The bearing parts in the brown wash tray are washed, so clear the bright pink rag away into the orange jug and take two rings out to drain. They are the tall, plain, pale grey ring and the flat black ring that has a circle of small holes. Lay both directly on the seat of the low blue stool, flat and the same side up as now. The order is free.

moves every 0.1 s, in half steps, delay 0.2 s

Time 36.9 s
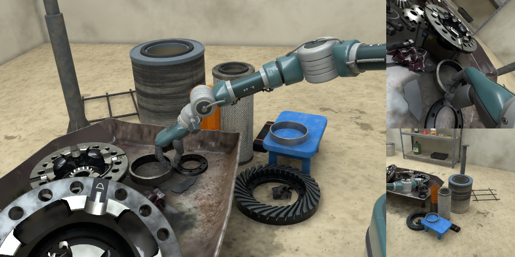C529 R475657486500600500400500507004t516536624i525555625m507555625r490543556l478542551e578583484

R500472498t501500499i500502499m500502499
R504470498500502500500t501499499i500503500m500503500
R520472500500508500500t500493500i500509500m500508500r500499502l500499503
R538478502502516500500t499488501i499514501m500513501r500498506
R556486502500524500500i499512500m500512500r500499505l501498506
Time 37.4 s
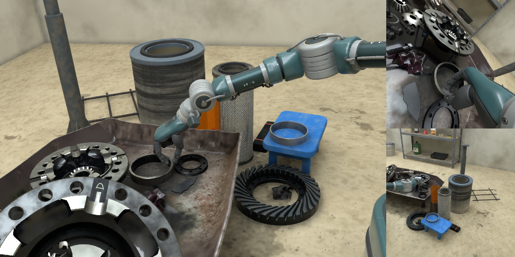C529 R475652486500600500400500507009t516534624i525558625m507558625r490543556l478542551e578580486

R566498502500528500500t500493500i499507500
R568502502500530500500t500497500r500500502l500500503
R564504502500530500500r500500502l500500502
R554506502500526500500m499500500r500500502
R544510502500522498500r500500502
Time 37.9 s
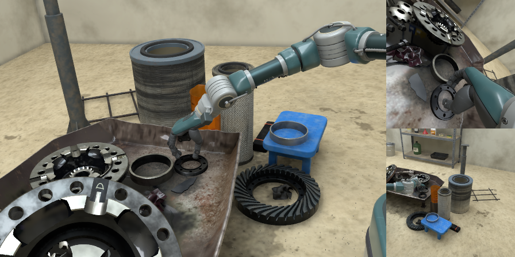C529 R489650487500600501404499528035t515522624i524572625m507572625r490541562l478539557e591576495

R528518500l501500501
R516524500
R506526498r500499501
R502520500
R500510498
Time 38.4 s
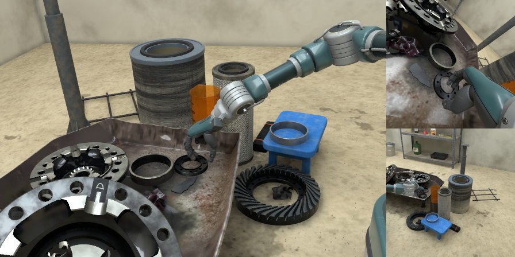C529 R499654488500600501409500542036t515521624i524572625m506572625r490541565l479539559e597577497

Rr500500501
hold
hold
R500502500
R498506500
R498510500498502500500
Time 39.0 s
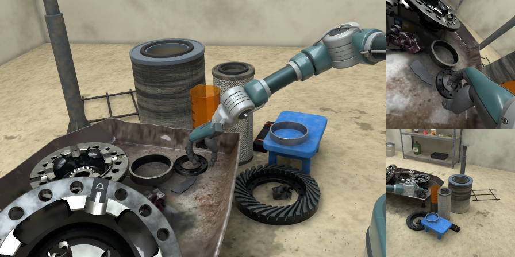C529 R499657488500600501409500542036t515521624i524572625m506572625r490540566l479539559e597579497

R498510500
R500510500
R500508500
R502508500
R500508500
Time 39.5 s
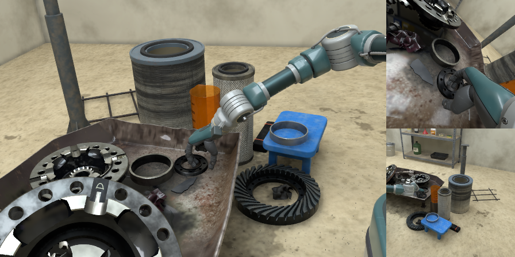C529 R498660488500600499410501543036t515521624i524572625m506572625r490540566l479539559e596580496

R500508500
R500508498
R502498498
Rt500501500
hold
hold
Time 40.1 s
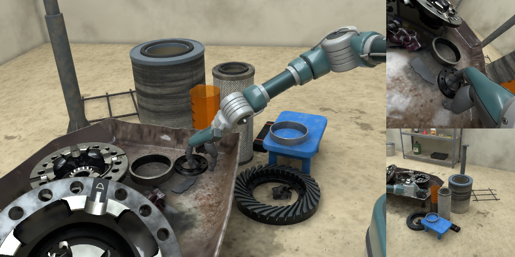C529 R498661488500600499410501543036t515521624i524572625m506572625r490540566l479539559e596581496

R500498500
hold
Rt500504500i500497500m500497500
Rt500505500i500495500m500496500
Rt500505500m500496500
Rt500504500i500495500m500496500
Rt500504500i499500500m500496500
Rt500504500i500501500m500496500
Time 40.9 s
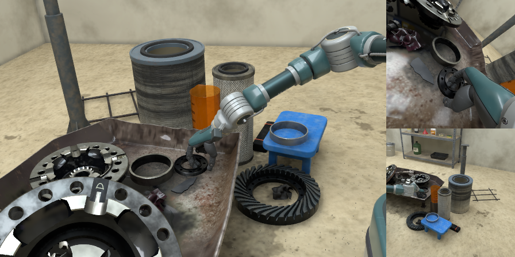C529 R498661488500600500410501543027t515527624i524568625m506568625r490540566l479539559e596581496

Rt500504500m500496500
Rt500504500m500496500
Rt500503499i500498500m500499500
Rt502521492i498489497m500491496r500500498l500500499
Rt504536483i497481494m499483492r500500497l500500497
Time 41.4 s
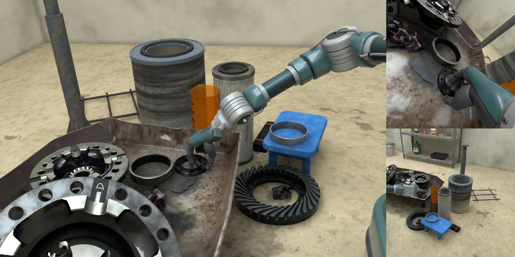C529 R498661488500600500410501543021t515530625i524569625m506564626r490540566l479539559e596581496

Rt506542477i497478492m499479489l501500497
R500494500t504537481i498482493m499481490r500500497
R500486500t503530486i499485495m499484492r500500497l501501498
R500472498502500502500t503529487i500486496l500500498
R502458498r500500497l500500498
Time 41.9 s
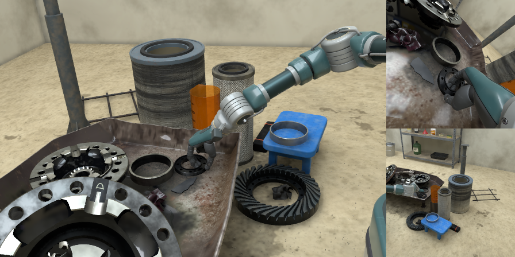C529 R498661488500600500410501543015t516534624i522565625m506563625r490540562l479539556e596581496

R502446500t503532485i499483494m500482491l500500498
R504434498500498500500t504536482i498481493m500479490r500501497l500501498
R506432494t504539478i497478491m500477488r500501497l500501498
R508434494t504540477l500501498
R508444494r500501498
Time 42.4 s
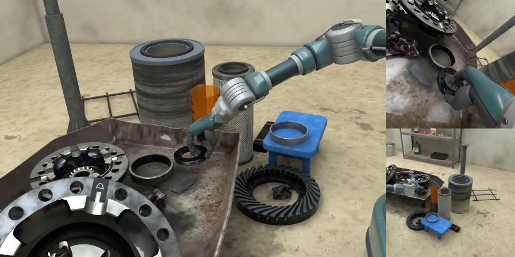C529 R499649488500600500409500542015t516534623i523565625m506564625r490541558l478540553e598576498

R508452496l500501499
R506462494
R504478498t502540478i500477491r500502499
hold
hold
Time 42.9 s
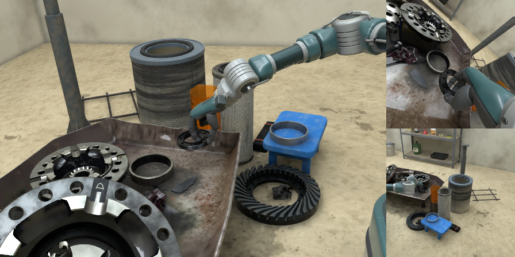C529 R501637486500600500409500542015t517534623i520566625m500562625r490542556l478542551e602571500

hold
R516498504502504502500t500540478m505479488
R536498510502510502500
R554498516500514502500
R566500520500516502500t501539478i499482493
R582502526502518500500
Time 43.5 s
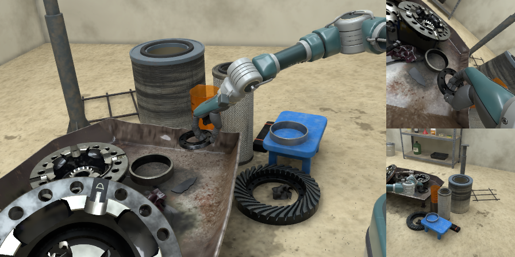C529 R505637488500600500411500545014t516535623i522563624m508564625r490543555l478542551e605571501

R592504532500522500500t509537480i498484494m495474486
R596502542500524500500t514536481i498486494m494473485
R596502552500524500500t518535482m495471484
R594504560500526500500t514532482i499491496m498472486
R592508572502530498500
